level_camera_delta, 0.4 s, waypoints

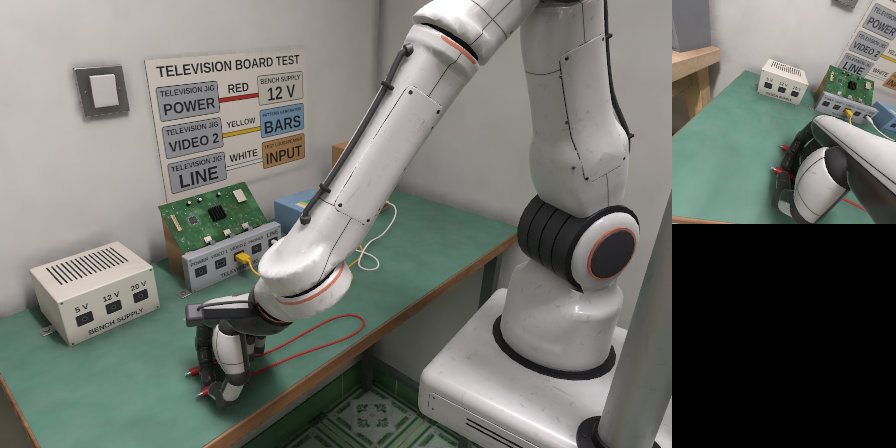R -178 505 526, -22 97 -13, -52 0 86, 0, tips 25 53 154, 26 79 157, 9 63 91, -14 60 81, -31 59 73. Base. Camera 508, 0 41 91, 100 0 0

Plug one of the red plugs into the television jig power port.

R500476500t500501500i500498499m500499504r500499503l501499503 B500500500
